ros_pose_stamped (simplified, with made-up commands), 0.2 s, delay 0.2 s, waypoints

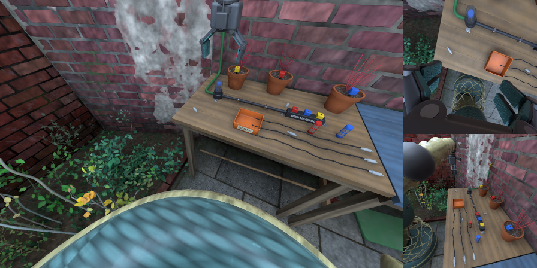R 631 174 289, 0 0 -100, 0 -100 0, 112. Camera 122 31 478, 60 26 -76, 40 -92 0
pose: {position: {x: 0.6312, y: 0.1738, z: 0.2893}, orientation: {x: -1.000, y: 0.000, z: 0.000, w: 0.000}}
gripper: {position: 0.1119}

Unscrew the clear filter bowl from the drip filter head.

pose: {position: {x: 0.6495, y: 0.1823, z: 0.2893}, orientation: {x: -0.991, y: 0.135, z: 0.000, w: 0.000}}
gripper: {position: 0.0719}
